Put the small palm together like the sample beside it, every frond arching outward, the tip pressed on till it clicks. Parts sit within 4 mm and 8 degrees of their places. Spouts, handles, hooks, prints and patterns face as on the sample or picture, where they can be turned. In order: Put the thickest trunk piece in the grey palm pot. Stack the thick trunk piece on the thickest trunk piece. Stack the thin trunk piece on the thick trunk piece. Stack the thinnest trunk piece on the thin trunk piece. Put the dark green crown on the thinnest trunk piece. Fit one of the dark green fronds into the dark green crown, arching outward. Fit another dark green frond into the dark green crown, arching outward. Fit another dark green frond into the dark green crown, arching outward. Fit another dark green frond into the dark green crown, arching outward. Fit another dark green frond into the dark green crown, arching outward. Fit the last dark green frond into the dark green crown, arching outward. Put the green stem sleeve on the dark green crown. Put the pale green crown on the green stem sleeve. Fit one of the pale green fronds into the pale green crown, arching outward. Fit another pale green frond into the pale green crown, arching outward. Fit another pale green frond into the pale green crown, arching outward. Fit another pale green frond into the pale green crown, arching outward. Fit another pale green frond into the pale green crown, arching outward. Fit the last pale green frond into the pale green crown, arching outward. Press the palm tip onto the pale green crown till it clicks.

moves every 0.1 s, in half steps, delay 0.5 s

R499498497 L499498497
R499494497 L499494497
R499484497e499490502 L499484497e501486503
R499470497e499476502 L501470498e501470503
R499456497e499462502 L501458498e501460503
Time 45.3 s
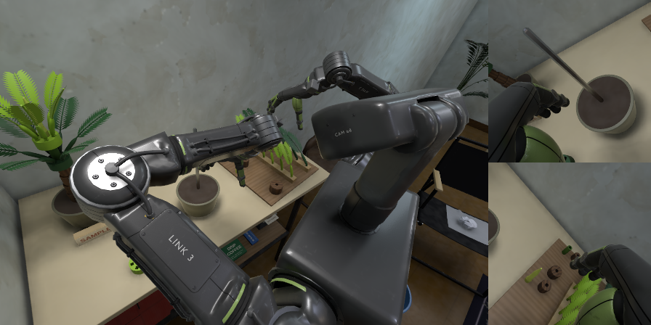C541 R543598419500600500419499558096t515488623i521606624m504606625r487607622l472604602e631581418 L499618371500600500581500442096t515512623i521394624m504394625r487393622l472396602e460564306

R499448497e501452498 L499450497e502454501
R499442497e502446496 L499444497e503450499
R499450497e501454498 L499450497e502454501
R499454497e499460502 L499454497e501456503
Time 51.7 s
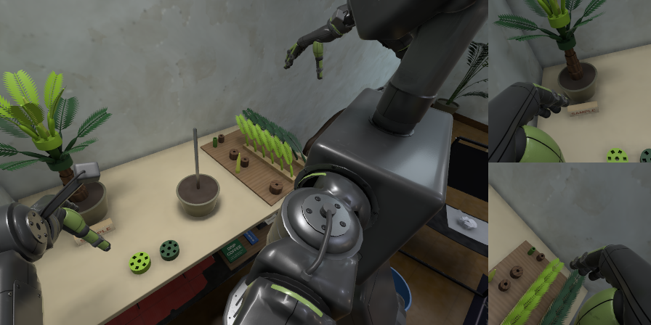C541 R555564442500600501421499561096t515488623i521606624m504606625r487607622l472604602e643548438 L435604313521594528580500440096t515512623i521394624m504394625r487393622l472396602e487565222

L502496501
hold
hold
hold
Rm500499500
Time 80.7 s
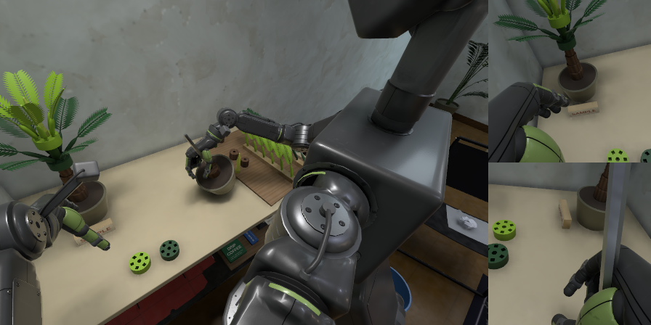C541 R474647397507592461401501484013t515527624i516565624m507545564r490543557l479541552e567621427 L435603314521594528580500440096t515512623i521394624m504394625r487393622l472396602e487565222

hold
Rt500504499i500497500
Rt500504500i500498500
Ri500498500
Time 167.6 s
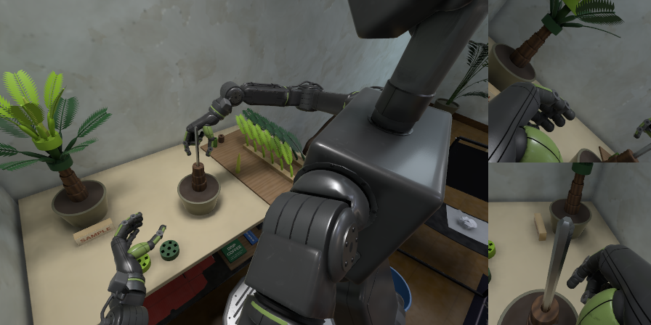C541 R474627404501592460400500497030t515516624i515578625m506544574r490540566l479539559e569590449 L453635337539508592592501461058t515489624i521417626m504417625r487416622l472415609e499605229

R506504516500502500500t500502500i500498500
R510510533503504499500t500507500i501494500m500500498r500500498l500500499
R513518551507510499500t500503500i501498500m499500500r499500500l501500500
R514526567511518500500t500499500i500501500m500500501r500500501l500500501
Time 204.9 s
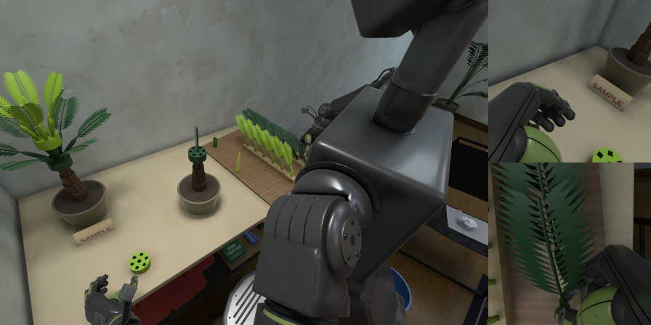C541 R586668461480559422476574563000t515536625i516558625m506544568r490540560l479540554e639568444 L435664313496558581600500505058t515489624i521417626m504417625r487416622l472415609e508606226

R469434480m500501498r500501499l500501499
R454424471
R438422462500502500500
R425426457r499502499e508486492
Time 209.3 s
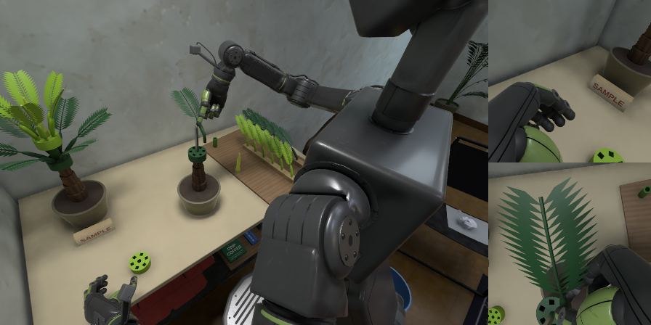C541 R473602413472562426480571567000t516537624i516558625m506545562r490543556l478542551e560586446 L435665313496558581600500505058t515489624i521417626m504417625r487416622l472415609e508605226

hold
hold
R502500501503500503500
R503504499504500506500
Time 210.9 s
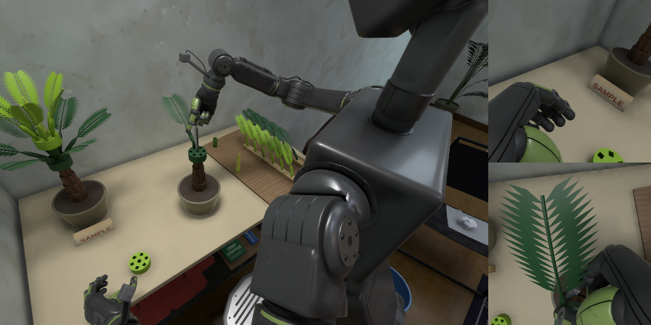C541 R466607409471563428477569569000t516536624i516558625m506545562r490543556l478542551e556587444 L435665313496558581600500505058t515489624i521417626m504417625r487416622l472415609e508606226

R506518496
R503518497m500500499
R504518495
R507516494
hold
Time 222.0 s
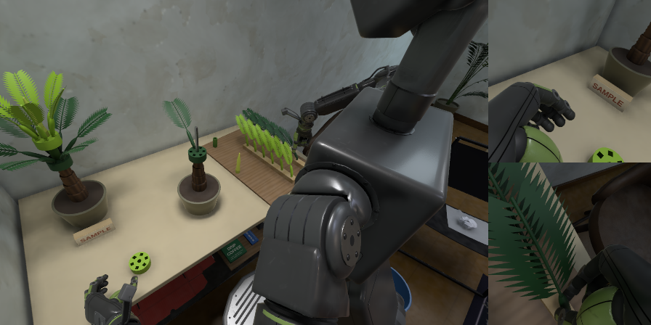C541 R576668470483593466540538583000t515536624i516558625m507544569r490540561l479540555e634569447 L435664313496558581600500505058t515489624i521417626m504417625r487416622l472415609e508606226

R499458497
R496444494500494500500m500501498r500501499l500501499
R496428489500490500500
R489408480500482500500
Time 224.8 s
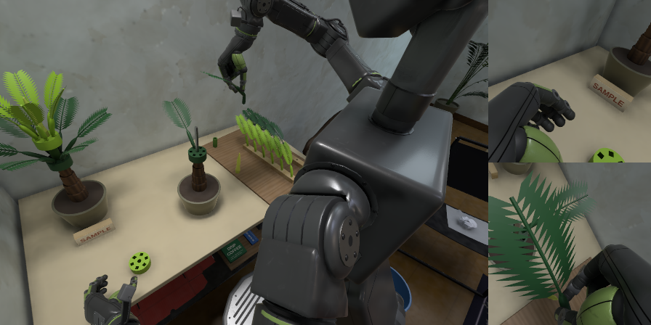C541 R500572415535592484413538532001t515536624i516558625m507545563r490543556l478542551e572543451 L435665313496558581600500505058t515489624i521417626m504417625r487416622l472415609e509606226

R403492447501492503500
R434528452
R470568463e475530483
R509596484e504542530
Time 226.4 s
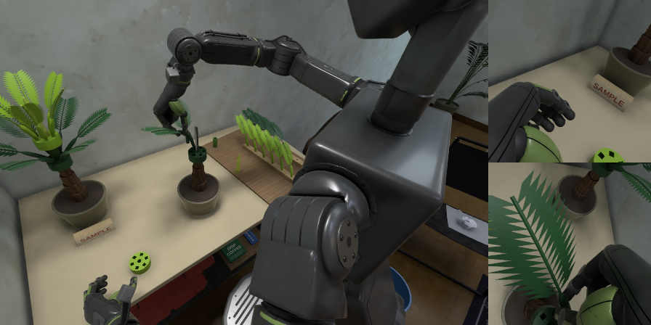C541 R464597390537593496407537500000t515536624i516558625m507545563r490543556l478542551e535552430 L435665313496558581600500505058t515489624i521417626m504417625r487416622l472415609e509606226

R506496501
hold
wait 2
R513502490t502512496i502488496
R523508482t502513495i502487495
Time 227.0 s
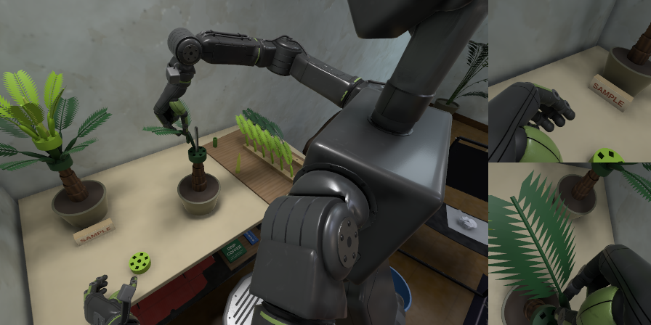C541 R464597390537593496407537500000t515536624i516558625m507545563r490543556l478542551e535552431 L435665313496558581600500505058t515489624i521417626m504417625r487416622l472415609e509606226

R524518484499498502500t502514495
R520526489
R511530494
R505526498e501510503
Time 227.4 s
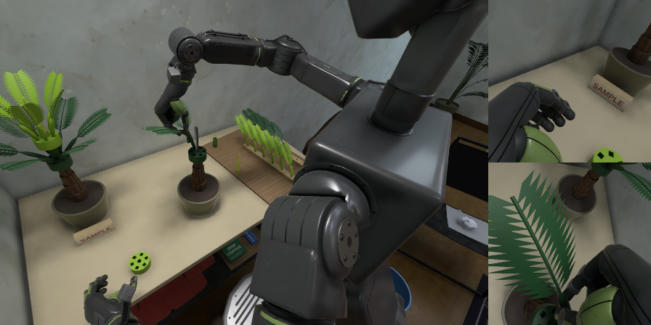C541 R465597390537593496407537500000t515536624i516558625m507545563r490543556l478542551e536552431 L435665313496558581600500505058t515489624i521417626m504417625r487416622l472415609e509606226

R503514499e500502500
R502504501
hold
hold
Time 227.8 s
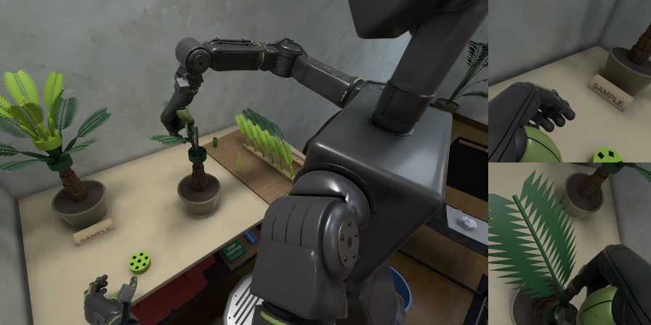C541 R469601387536593496407536499000t515536624i516558625m507545563r490543556l478542551e537555433 L435664313496558581600500505058t515489624i521417626m504417625r487416622l472415609e509606226

R504498500499498502500
R504500500498496504500
R504506502
R504508502
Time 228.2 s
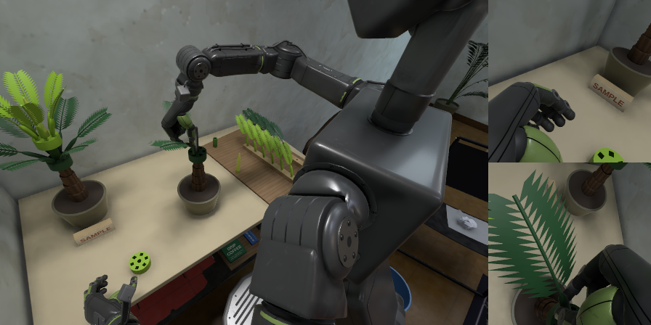C541 R469605387536593496407536499000t515536624i516558625m507545563r490543556l478542551e537556433 L435665313496558581600500505058t515489624i521417626m504417625r487416622l472415609e509606226

R505508504
R505506504
R505506504
R505506504
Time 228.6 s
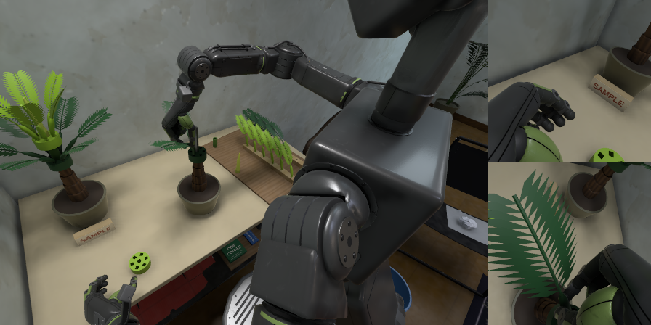C541 R469605387535594496406535497000t515536624i516558625m507545563r490543556l478542551e538556434 L435665313496558581600500505058t515489624i521417626m504417625r487416622l472415609e509606226

R505504504
hold
hold
R505506504498500499500t501516494i503484494
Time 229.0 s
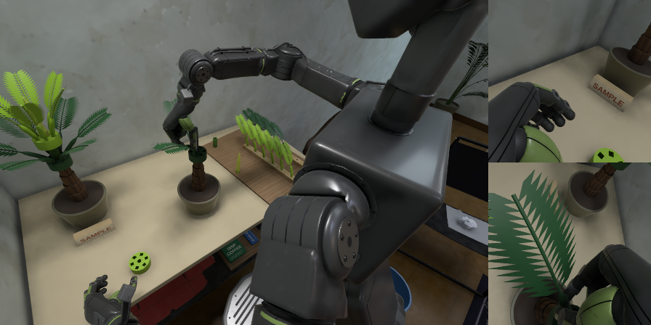C541 R469607387535594496406535497000t516536624i516558625m507545563r490543556l478542551e538558434 L435665313496558581600500505058t515489624i521417626m504417625r487416622l472415609e509606226

R504512506498498499500t501522491i504479491
R504514506
R505518504t501522491
R505520504i504479491
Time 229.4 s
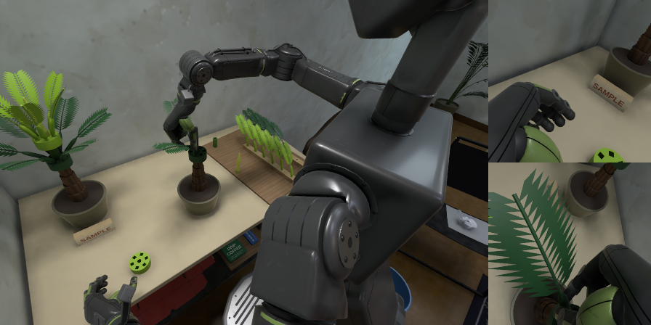C541 R469607388535594496406535497000t516536624i516557625m507545563r490543556l478542551e538558435 L435665313496558581600500505058t515489624i521417626m504417625r487416622l472415609e509606226

R505518504
R507514505
R506510507
R506508507
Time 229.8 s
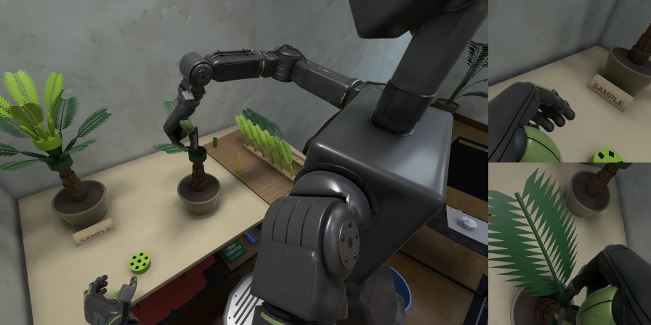C541 R469609388535594496406535496000t516536624i516557625m507545563r490543556l478542551e539559435 L435665313496558581600500505058t515489624i521417626m504417625r487416622l472415609e509606226

hold
R505504504
R504500502
hold
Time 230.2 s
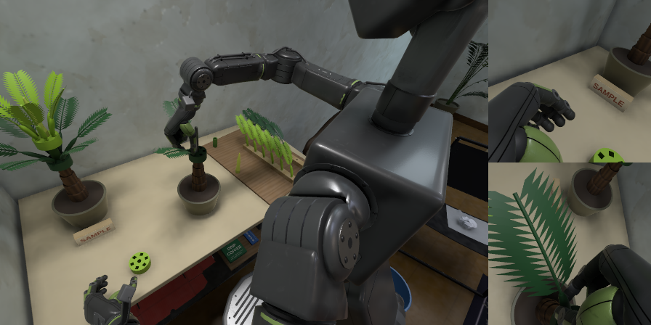C541 R469612388535594496406535496000t516537624i516557625m507545563r490543556l478542551e539561435 L435665313496558581600500505058t515489624i521417626m504417625r487416622l472415609e509606226

R504500502
hold
hold
Rt500511496i502489496
Rt501500500i500499500
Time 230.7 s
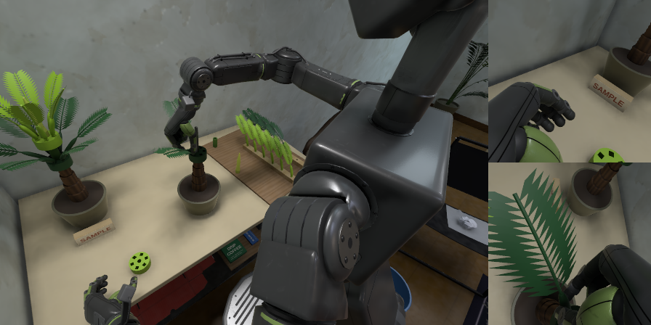C541 R469611388535594496406535496000t516537624i516557625m507545563r490543556l478542551e539561435 L435665313496558581600500505058t515489624i521417626m504417625r487416622l472415609e509606226

Rt500498500i500502500
Rt500496500i499504500
Rt499493500i499507500m500500502r500499502l500499501
Rt499492500i499508500m500497504r501497503l500500503
Rt499495500i499505500m500500505r500498506l500499503
Rm500498506r500499504l501498506
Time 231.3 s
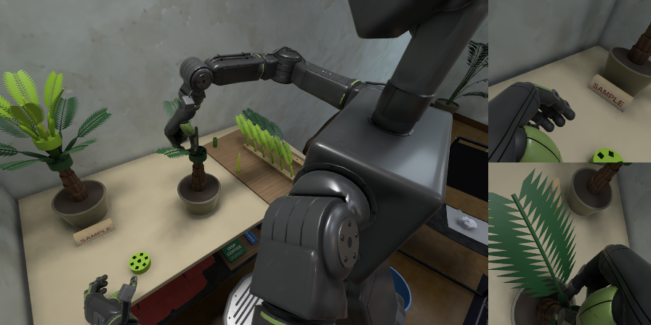C541 R469611388535594496406535496001t516535624i516558625m507545563r490543556l478542551e539561435 L435665313496558581600500505058t515489624i521417626m504417625r487416622l472415609e509606226

Rm499500507r500500503
R502496501r500500502l500500503
R499490502m499501504r500500502l500500502
R496478500r500500502
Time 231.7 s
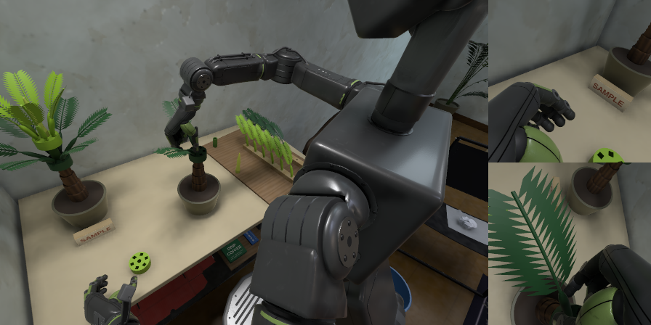C541 R469612388535593496406535496012t515528624i515566625m507543565r490541558l478541553e539561435 L435665313496558581600500505058t515489624i521417626m504417625r487416622l472415609e509606226

R491468500r500500502
R490466502r500500502l501500501
R489460504500502500500r500500502
R491450507500504500500e492468488
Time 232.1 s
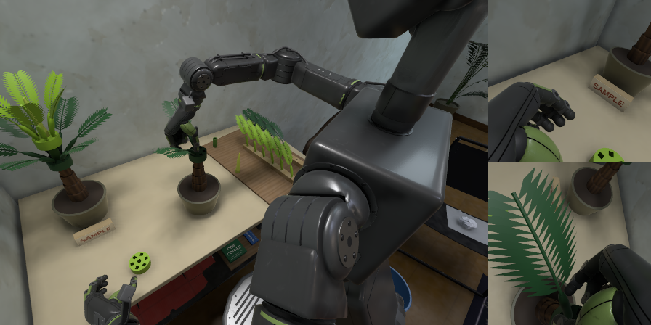C541 R469611388535593496406535496013t515527624i515567625m506543573r490540562l478540558e539561435 L435665313496558581600500505058t515489624i521417626m504417625r487416622l472415609e509606226

R501438518502510501500
R521428537504520502500
R546434559506530502500
R570454576508540501500
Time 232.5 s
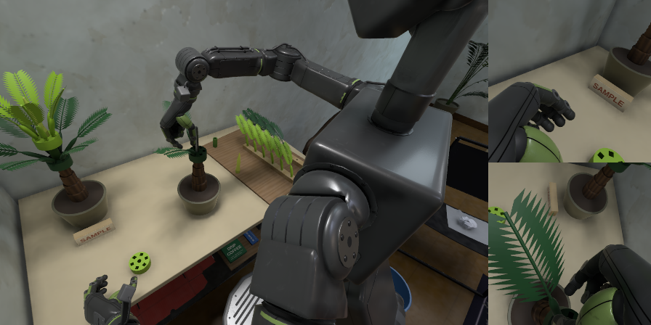C541 R467606388535593496406535496013t515527624i515567625m506543574r490540564l478539559e537558434 L435665313496558581600500505058t515489624i521417626m504417625r487416622l472415609e509606226

R581478585509546500500
R584500587509548500500e581488550
R584518587509550500500e581494544
R582528583510550498500
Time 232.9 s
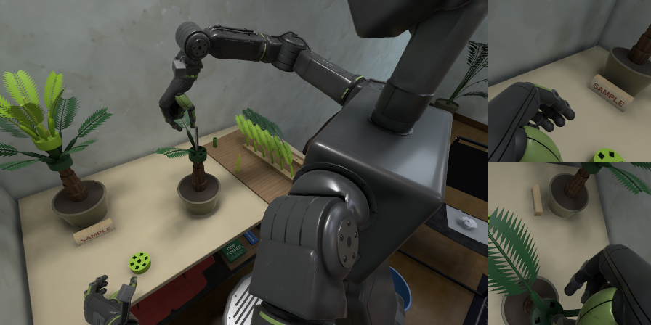C541 R468592394534594494406534508013t515527624i515567625m506543574r490540566l479539560e539550434 L435665313496558581600500505058t515489624i521417626m504417625r487416622l472415609e509606226

R580536583510550498500
R578542582509548495500
R578548582509548495500
R575552578509550495500e564522519
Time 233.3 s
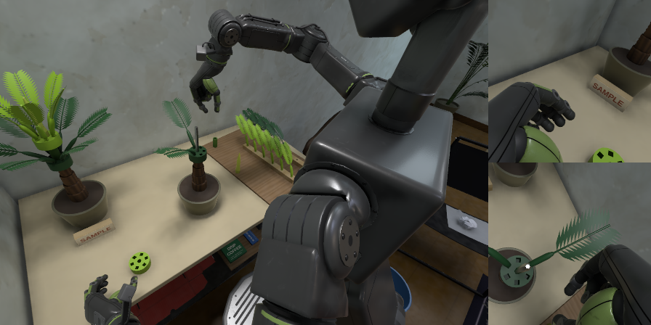C541 R485589412530595488415532541013t515527624i515567625m506543574r490540566l479539560e555546446 L435664313496558581600500505058t515489624i521417626m504417625r487416622l472415609e509606226

R576556576508550492500e563518514
R574558576508548492500
R572560575508550492500
R571560572506550492500
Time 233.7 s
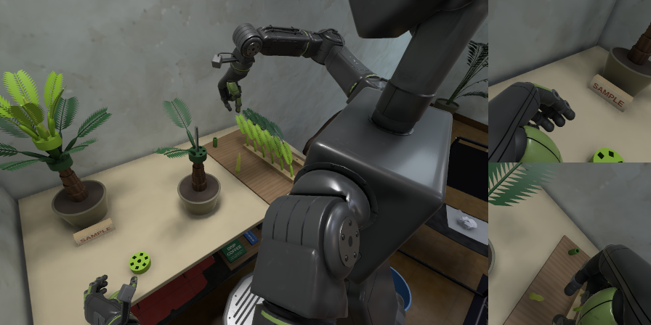C541 R502597430526595484437530572013t515527624i515567625m506543574r490540566l479539560e573549453 L435665313496558581600500505058t515489624i521417626m504417625r487416622l472415609e509606226

R572564570506548492500
R575566569506548492500
R575568568504550491500e533520499
R572568566504550491500
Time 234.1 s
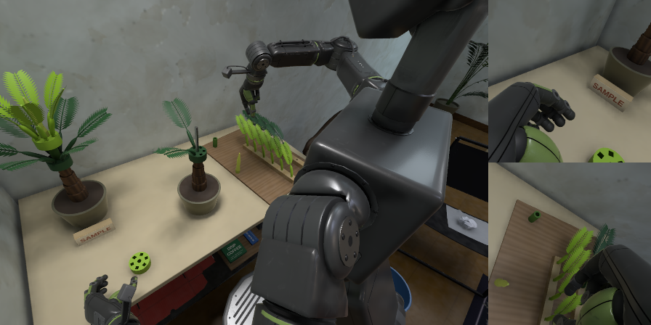C541 R518610447524595479470527591013t515527624i515567625m506543574r490540566l479539560e587554457 L435665313496558581600500505058t515489624i521417626m504417625r487416622l472415609e509606226

R572566564504548491500
R575570559501546492500
R575572554501542492500
R575576548501536494500
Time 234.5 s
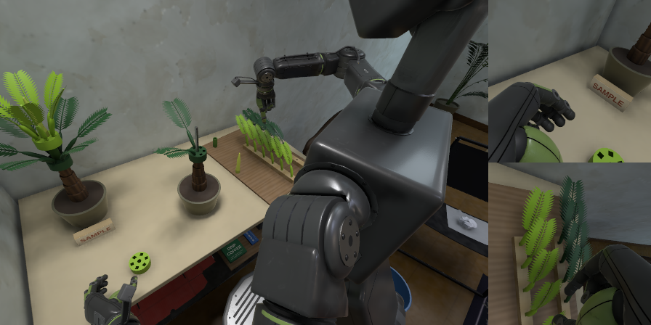C541 R534625463521594474508525597013t515527624i515567625m506543574r490540566l479539560e597561458 L435664313496558581600500505058t515489624i521417626m504417625r487416622l472415609e509606226

R567574536500524496500
R554568521501514498500
R537556510e505512498
R524540500
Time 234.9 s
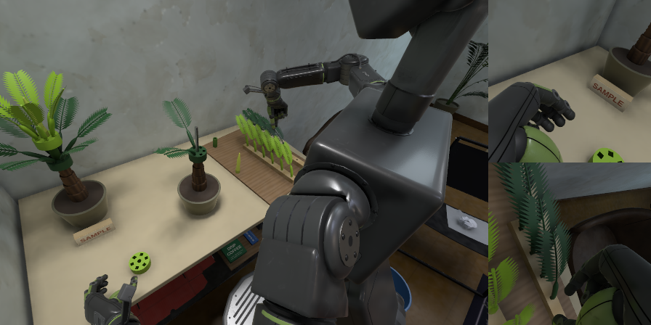C541 R548638475517593469540522589013t515527624i515567625m506543574r490540566l479539560e603566457 L435664313496558581600500505058t515489624i521417626m504417625r487416622l472415609e508606226

R511522496
hold
hold
hold
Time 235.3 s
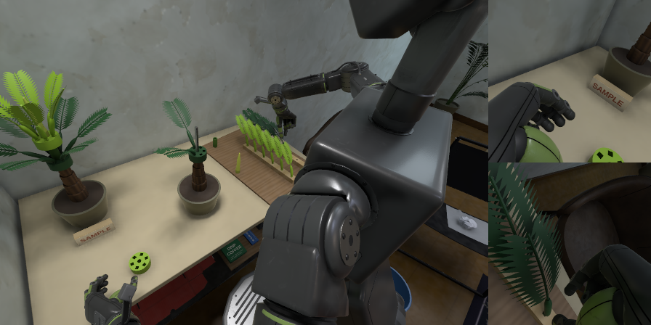C541 R563657483514593465558521579013t515527624i515567625m506543574r490540566l479539560e606572456 L435664313496558581600500505058t515489624i521417626m504417625r487416622l472415609e508606226

hold
hold
R498498499
hold
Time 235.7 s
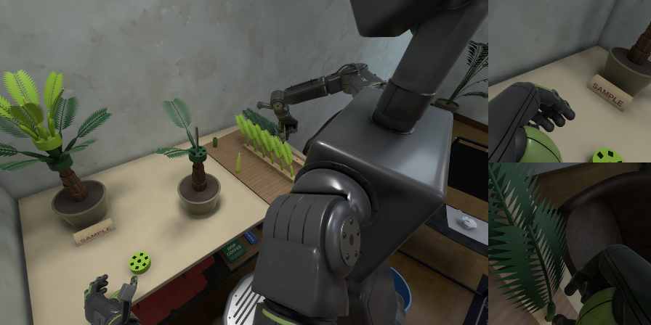C541 R566661483514593466558520579013t515527624i515567625m506543574r490540566l479539560e607573456 L435664313496558581600500505058t515489624i521417626m504417625r487416622l472415609e509606226

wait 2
R502508494
R504516491503502499500
R505522489
R506526487
R507522490
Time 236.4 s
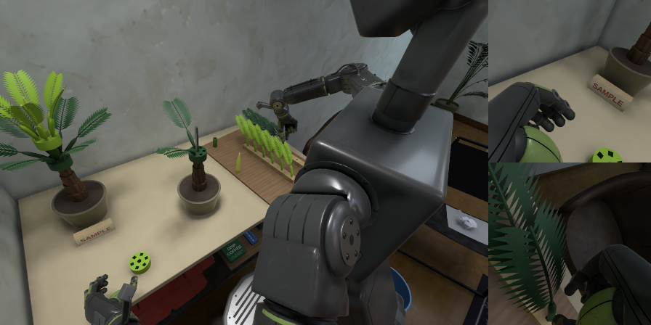C541 R565661483514593466558520579013t515527624i515567625m506543574r490540566l479539560e607573456 L435664313496558581600500505058t515489624i521417626m504417625r487416622l472415609e509606226

R505516493
R502508496
hold
hold
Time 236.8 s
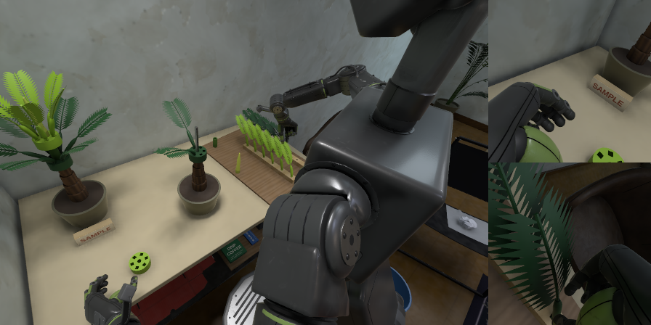C541 R566665481514593467559519579013t515527624i515567625m506543574r490540566l479539560e606574456 L435664313496558581600500505058t515489624i521417626m504417625r487416622l472415609e509606226

Rt500504500i500496500
hold
Ri500495500
Rt500503500i500495500
